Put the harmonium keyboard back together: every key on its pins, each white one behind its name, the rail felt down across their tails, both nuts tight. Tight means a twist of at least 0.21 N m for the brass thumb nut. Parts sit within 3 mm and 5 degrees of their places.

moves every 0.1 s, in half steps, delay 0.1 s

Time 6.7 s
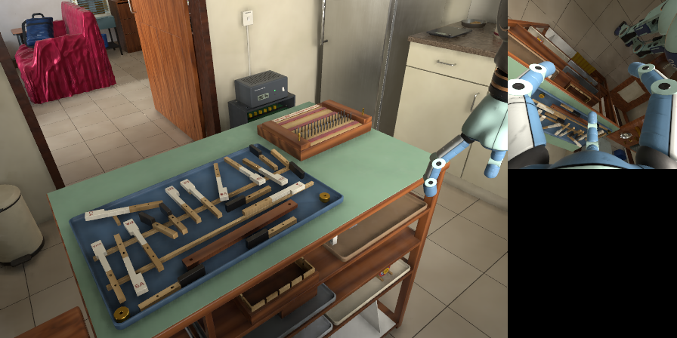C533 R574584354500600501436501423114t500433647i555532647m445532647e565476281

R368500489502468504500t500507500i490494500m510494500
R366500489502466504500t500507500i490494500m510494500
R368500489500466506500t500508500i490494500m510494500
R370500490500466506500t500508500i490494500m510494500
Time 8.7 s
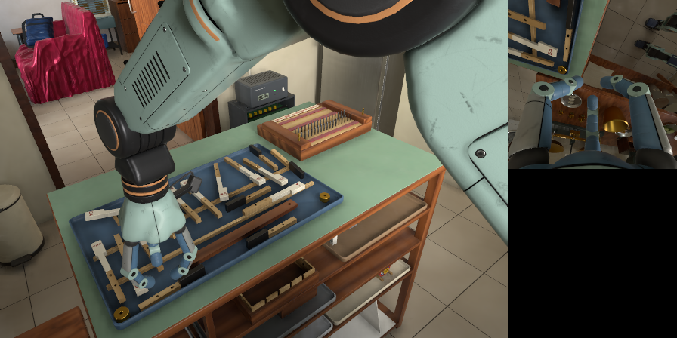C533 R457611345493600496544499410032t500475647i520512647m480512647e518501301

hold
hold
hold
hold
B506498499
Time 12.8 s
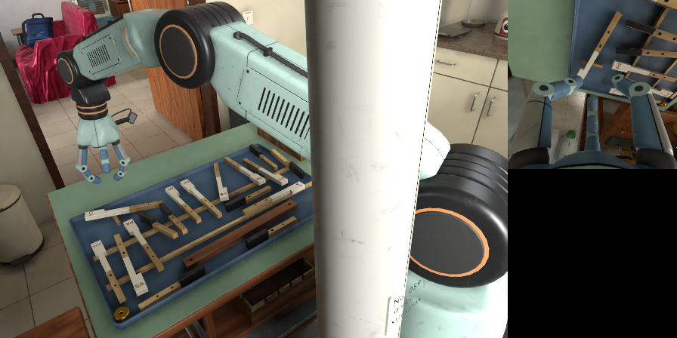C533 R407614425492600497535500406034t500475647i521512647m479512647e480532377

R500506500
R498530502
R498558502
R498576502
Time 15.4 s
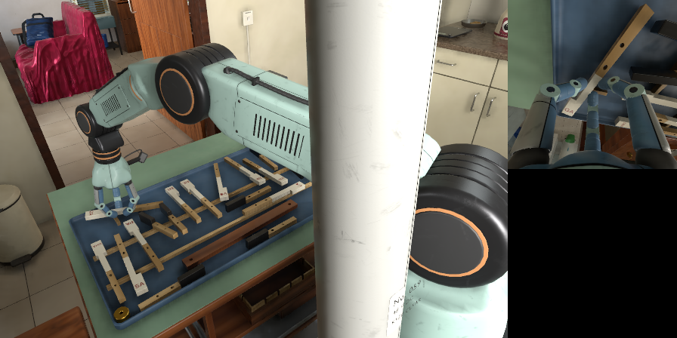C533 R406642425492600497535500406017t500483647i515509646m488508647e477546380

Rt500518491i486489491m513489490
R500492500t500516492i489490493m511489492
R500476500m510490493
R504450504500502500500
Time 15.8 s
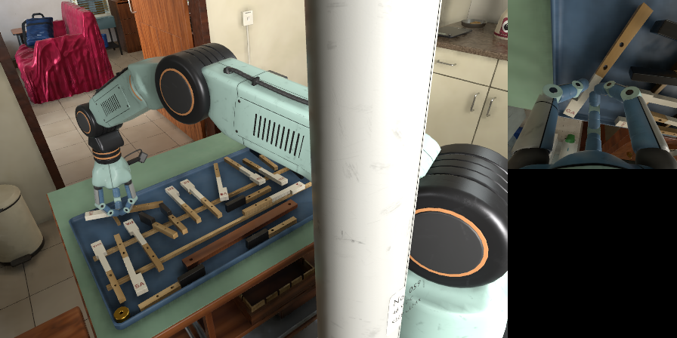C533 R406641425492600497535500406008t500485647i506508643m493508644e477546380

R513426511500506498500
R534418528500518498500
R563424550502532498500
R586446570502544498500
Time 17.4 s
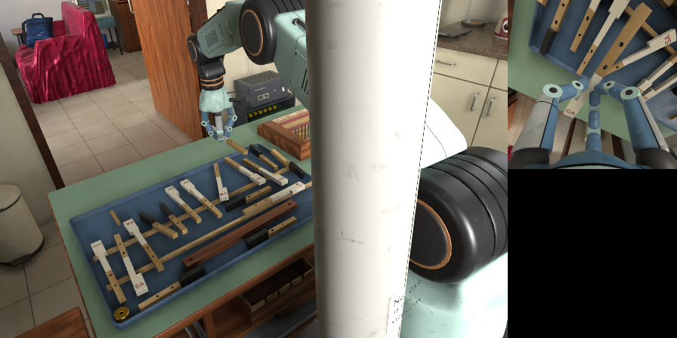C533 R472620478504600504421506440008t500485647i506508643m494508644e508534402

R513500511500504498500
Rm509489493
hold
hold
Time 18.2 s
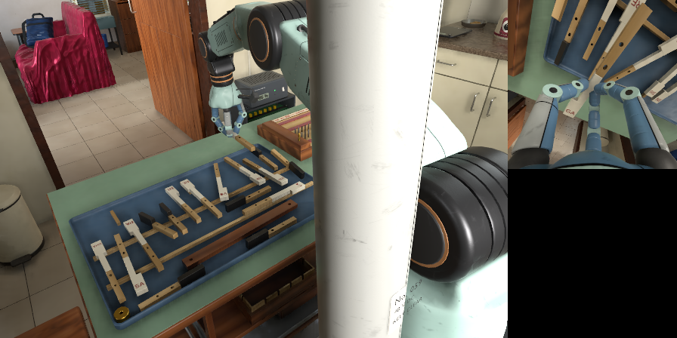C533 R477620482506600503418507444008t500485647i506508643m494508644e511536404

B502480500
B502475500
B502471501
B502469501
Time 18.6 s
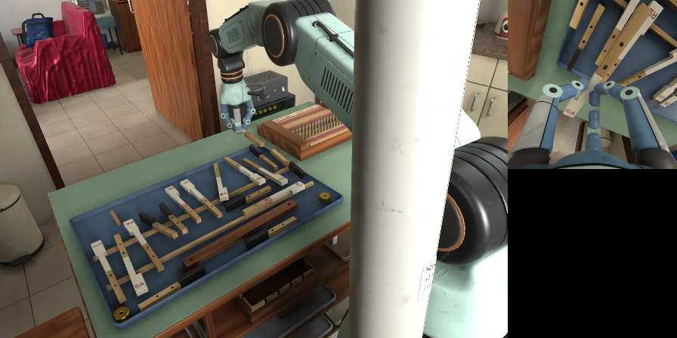C533 R484620488506600503418507444008t500485647i506508643m494508644e517536409

B502467500
B503465500
Ri493488493m508489493 B503463500
B503463500
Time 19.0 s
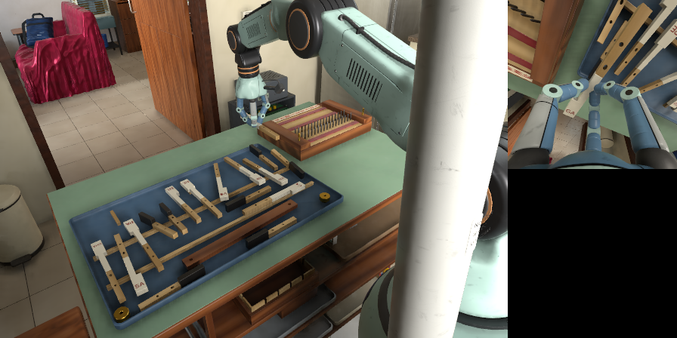C533 R495620497506600503418507444008t500485647i506508643m494508644e528536418

B502463500
B502465501
B502467501
B503469500
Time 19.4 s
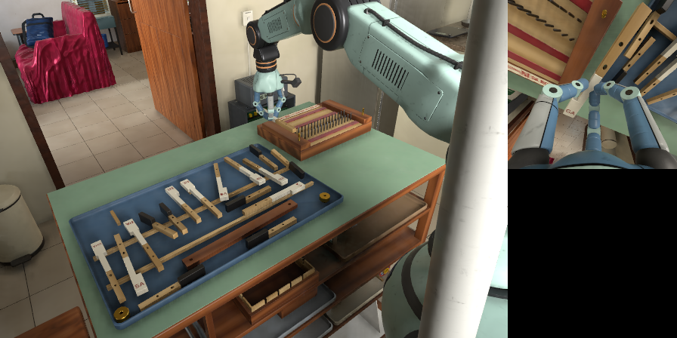C533 R506620506505600503418506443007t500485647i506508643m494508644e541536428

B502472500
B502477500
R498500498 B501481500
B501486500
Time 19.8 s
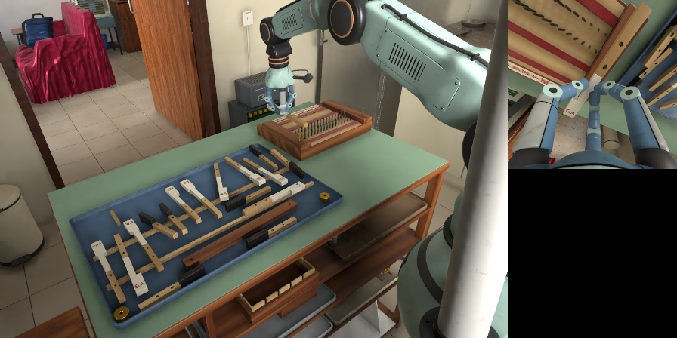C533 R517620514505600503418506443007t500485647i506508643m494508644e550536436

B501490500
hold
hold
hold
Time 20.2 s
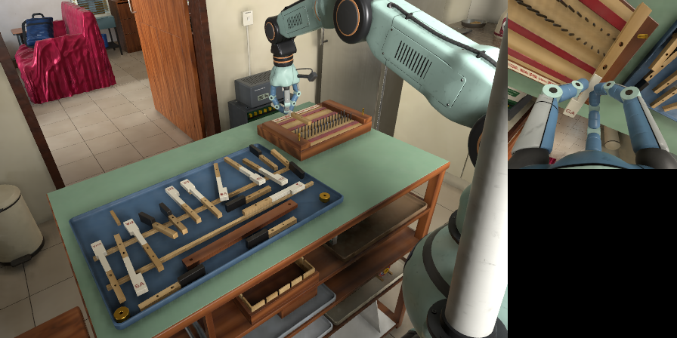C533 R519620517505600503418506443007t500485647i506508643m494508644e553537439

hold
hold
R502512500
R502524498
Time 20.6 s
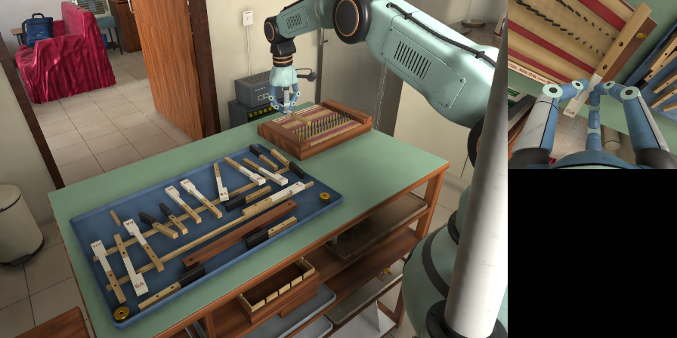C533 R519620516506600503418507443007t500485647i506508643m494508644e553537439

R504530498
R504528498500500498500
R502520498
R498514500
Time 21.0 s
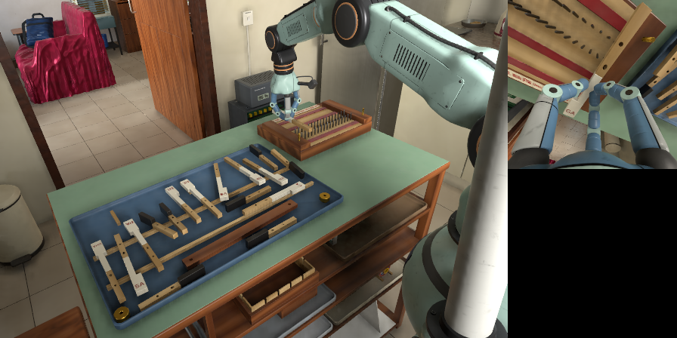C533 R520626516506600503418507443007t500485647i506508643m494508644e553538440

R498510500t500517491i493487493m507488493
R500512500
R500514500498500500500
R500514502496500498500
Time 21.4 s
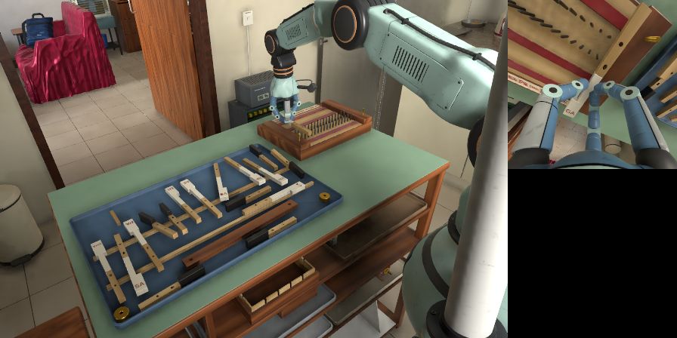C533 R520629516506600503418507443007t500485647i506508643m493508644e553540440

R498516504492500495500
R498518502490500493500
R500512500492500493500
R500504500496498498500
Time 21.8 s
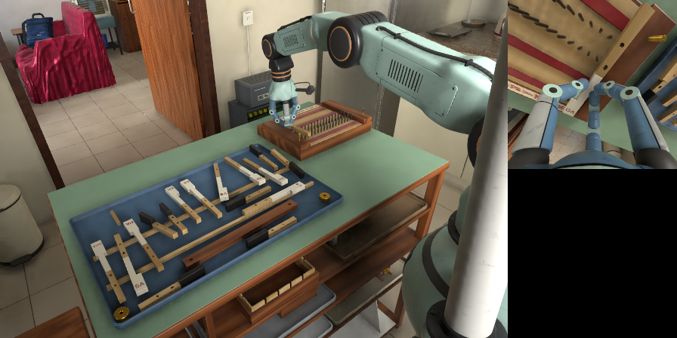C533 R519632516510599498418507443007t500485647i506508643m493508644e552550442

hold
hold
R500498500t500513494i495490496m506493496
Rt500505498i498496499m502497499
R500496500t500499500i501500500m499500500
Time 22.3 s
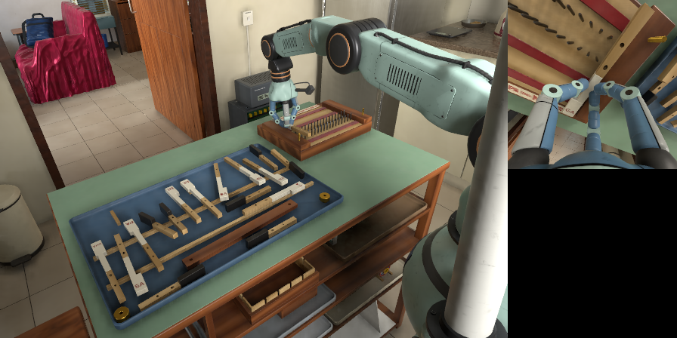C533 R519632516510599497419507442007t500485647i506508643m493508644e551553442

R500492500t500497500i503502500m497501500
R498478498t500495500i505503500m496502500
R494466494t500491498i513505501m488505501
R474458468t500492499i512503502m488504502
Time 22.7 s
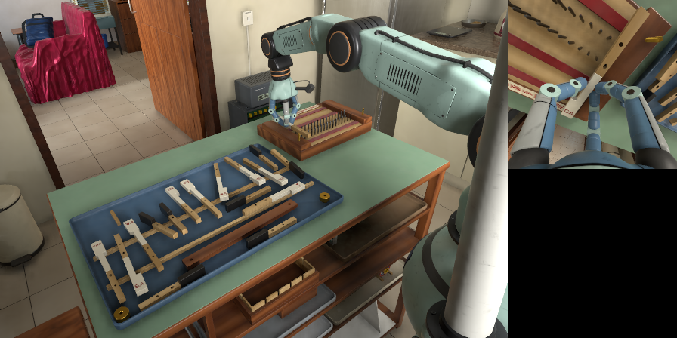C533 R519630516510599497419507442013t500481648i508510644m491509644e551551442

R450460441502500502500t500496499
R429470417502498502500i505500502
R420486403500498502500m498500501
R416496400500498504500
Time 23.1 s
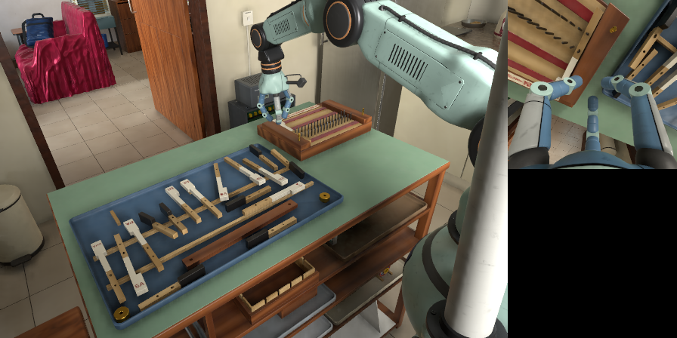C533 R509622505509600498419506442033t500474646i520512646m480513646e547535435

R414498398500500506500
R416498400500500506500
R414498398502498504500
R414500398502498504500
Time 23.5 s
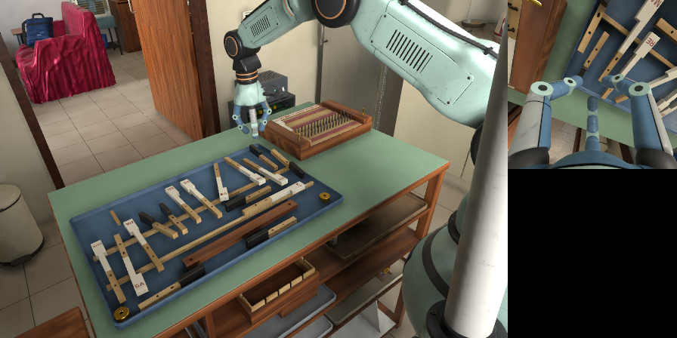C533 R491621483506600499419504441034t500474646i521512647m479513647e539524424

R414500398500498506500
R416500400500498506500
R416502398
R418512402500500504500
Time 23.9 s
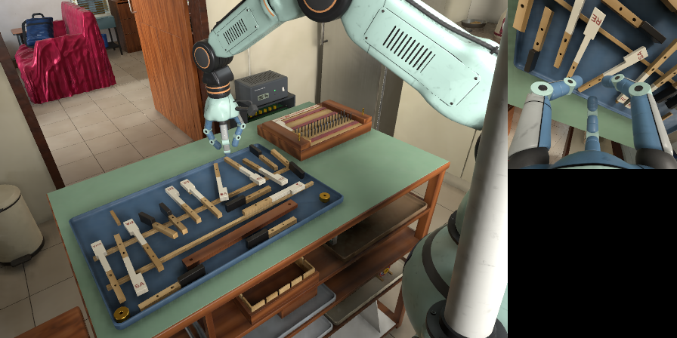C533 R472621461503600500420502440034t500474646i521512647m479513647e531520413

R420524407500500506500
R439544428500498504500
R461556451
R481552479500500502500
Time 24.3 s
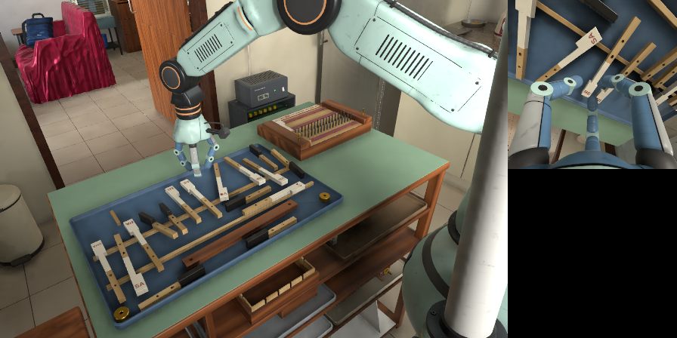C533 R456627442501600501420501440034t500475646i521512647m479513647e523524404

R494536494
R500518500
hold
hold
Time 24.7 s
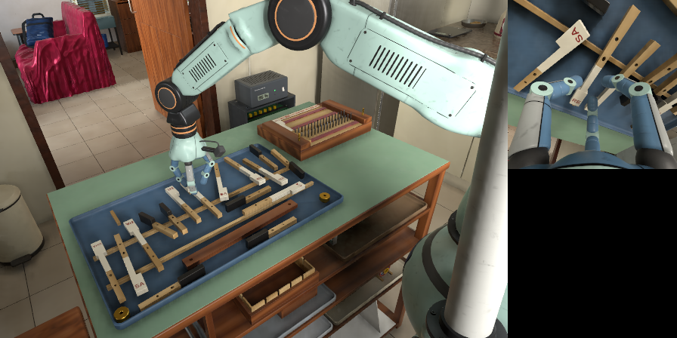C533 R454635439500600501420500440034t500475646i521512647m479513647e520528404

hold
R500510498
R502520496
R502526496
R500526498
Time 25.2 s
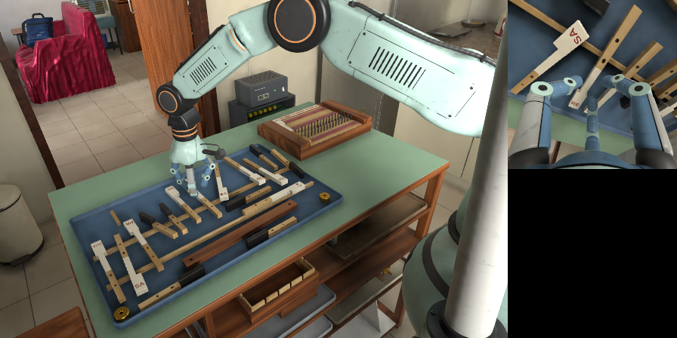C533 R454637439500600501420500440034t500475646i521512647m479513647e519529404

R500520500
R500514500
hold
R500502500
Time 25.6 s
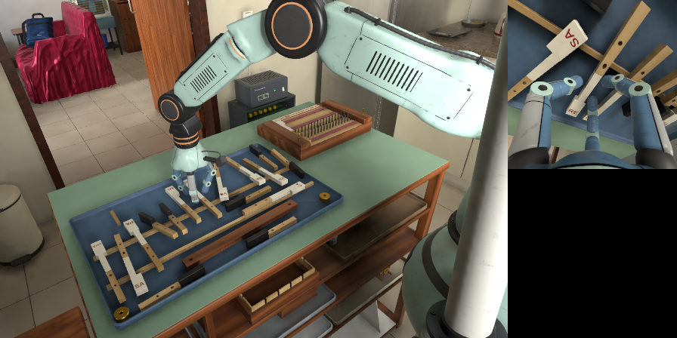C533 R454641439500600501420500440034t500475646i521512647m479513647e518532404

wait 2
Rt500504500i496498500m504497500
hold
Rt500504500i496498500m504497500
Rt500504500i496497500m505497500
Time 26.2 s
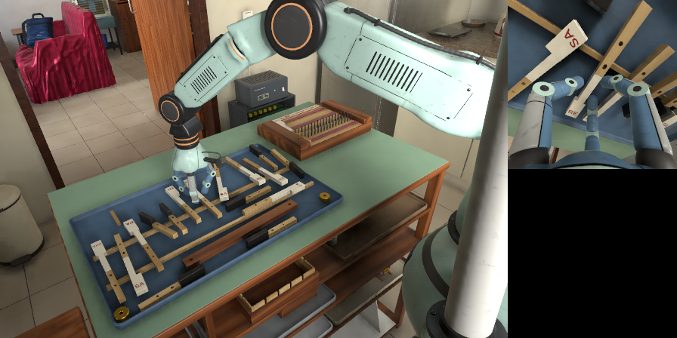C533 R454642439500600501420500440028t500477646i519511647m481511647e518532404

Rt500504500i496497500
Rt500504500i496497500m505498500
Rt500504500i495498500m505497500
Rt500499500i495497500m505497500
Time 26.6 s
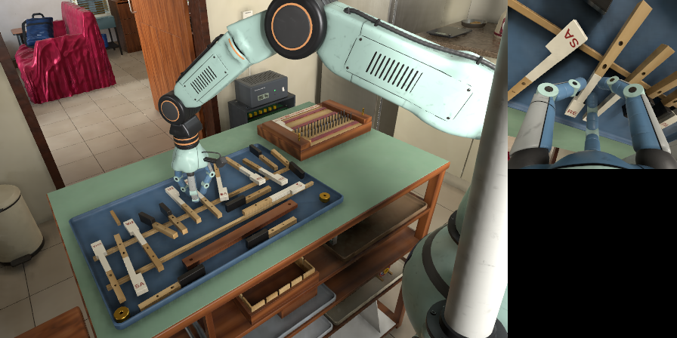C533 R454642439500600501420500440019t500481647i515508647m486508647e518532404

Rt500499500i495497500m500499500
Ri495496499
Ri494496499
Ri494496499
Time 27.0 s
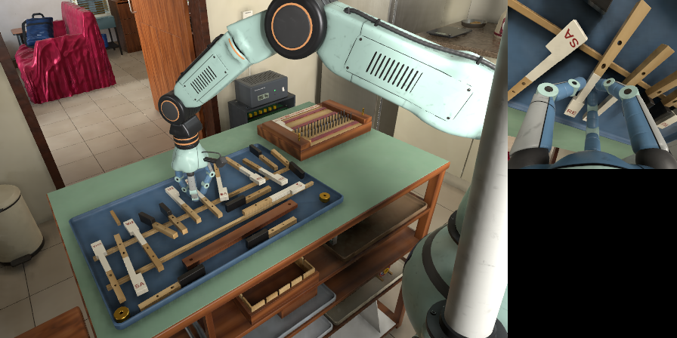C533 R454642439500600501420500440015t500480647i510507647m488507647e518532404

Ri497497499
Rt500507497i494495496m508496496
Rt500513494i489492491m514492492
Rt500517492i485489488m518490489
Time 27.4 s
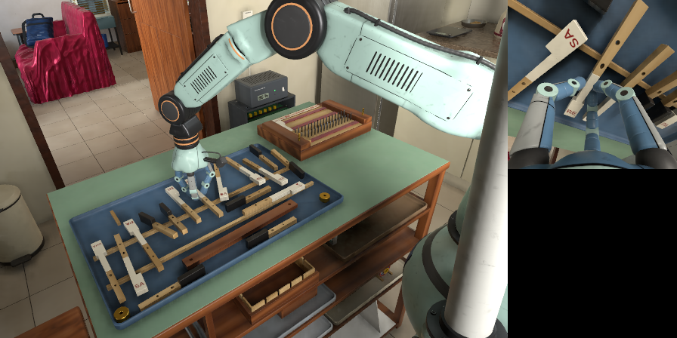C533 R454642439500600501420500440012t500480647i506505647m488507647e518532404

R500492500m512491492
R500476500t500515493i488489490m513492491
R504454504
R511432513
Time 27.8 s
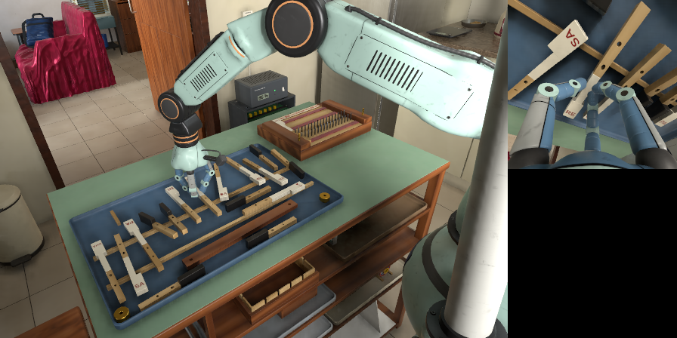C533 R454639439500600501420500440006t500482646i504505645m493505644e519530404

R528422534
R550432559
R571452583i489488491
R580476593500502498500
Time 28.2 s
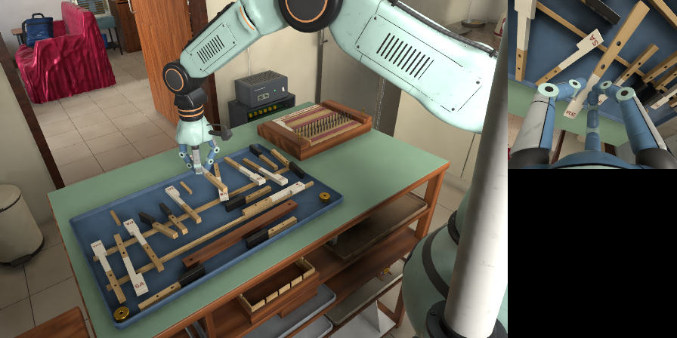C533 R460625446499600501420500440006t500482646i505505645m493505644e526521406

R584492596500502496500
R584498598502502496500t500514493i486490489
R582500596
R584500598502502496500
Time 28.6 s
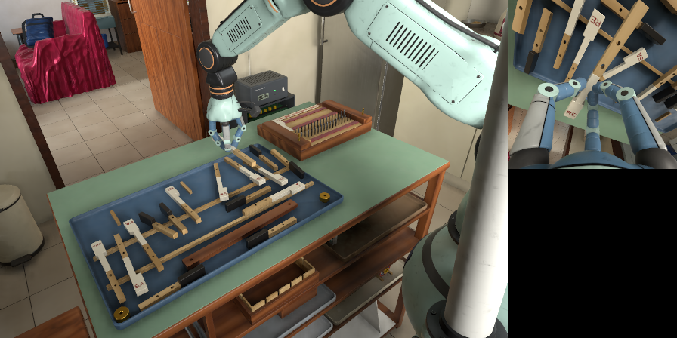C533 R478621466501600501420501441006t500482646i505505645m493505644e535518415

R582500596502502496500
R582500598
R582500596502502498500
R584502596502502496500
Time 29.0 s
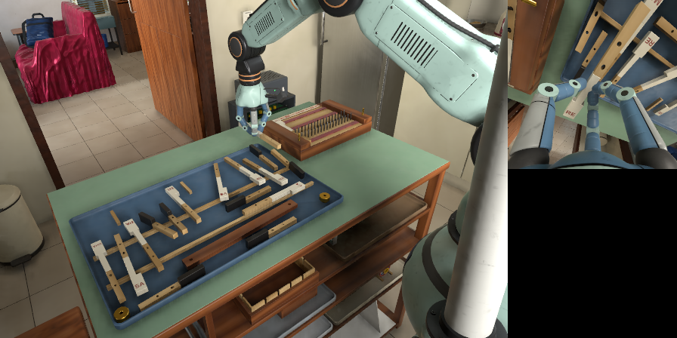C533 R496621487502600502419503442006t500482646i505505645m493505644e543521424

R582502596502502496500
R584504598
R578506589502502498500
R565512576
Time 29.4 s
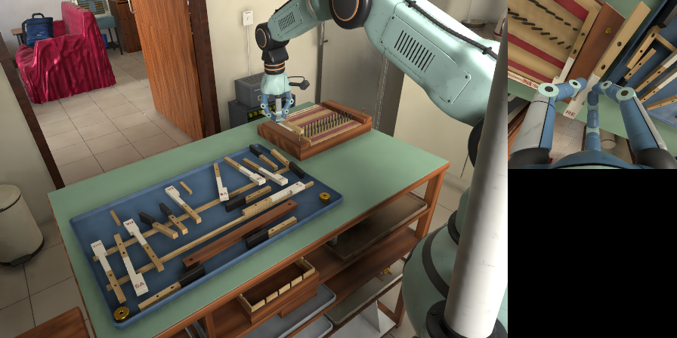C533 R514622508504600502418505443006t500482646i505505645m493505644e551530435

R545520553
R524526528
R507522509502500498500
R500512502
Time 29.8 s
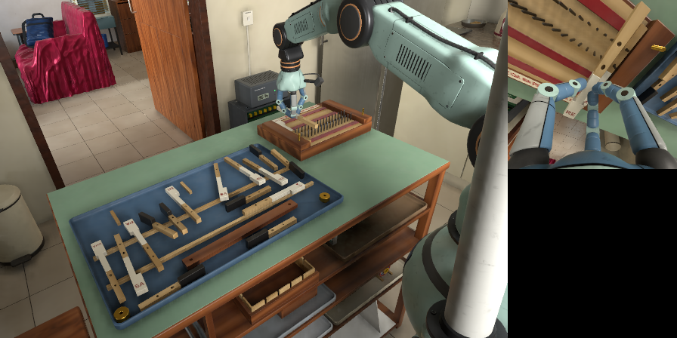C533 R525626520505600503418505443006t500482646i505505645m493505644e556540442

R498502500502500500500
R500500500
hold
hold
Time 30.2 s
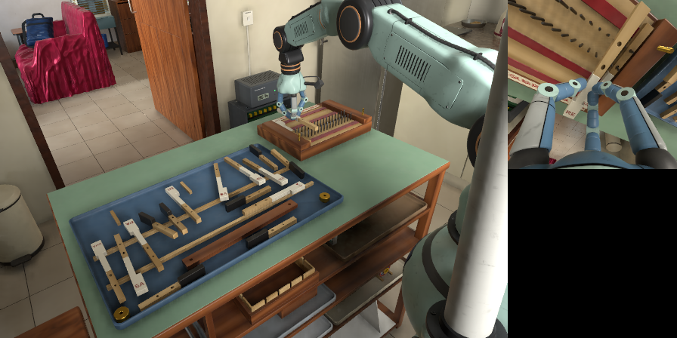C533 R525627520505600504418506443006t500482646i505505645m493505644e556540442

R500502498500502496500
R500504496500502494500
R498508498502502496500
R500510498
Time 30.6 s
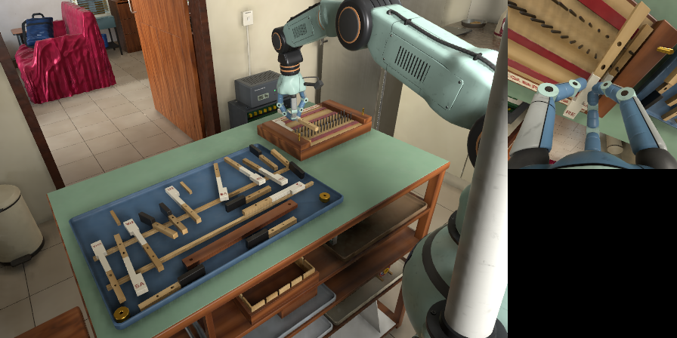C533 R525628519507600504418508444006t500482646i505505645m493505644e555541441

R500512500498500498500
R500514502496500498500
R498520504492500495500
R500520502490500493500
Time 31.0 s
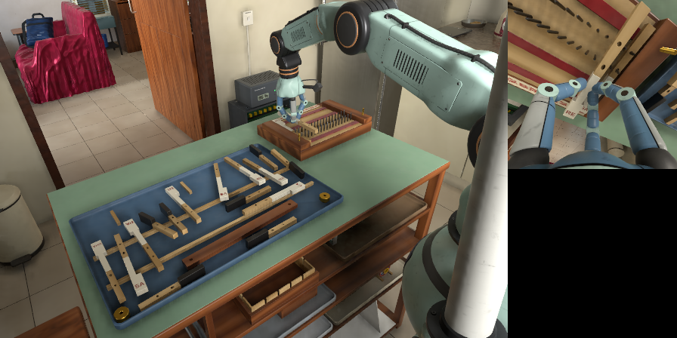C533 R525630519509600503417509444006t500482646i505505645m493505644e555544442

R498514498492496495500
R498504498496494498500
R498500498500494500500
hold
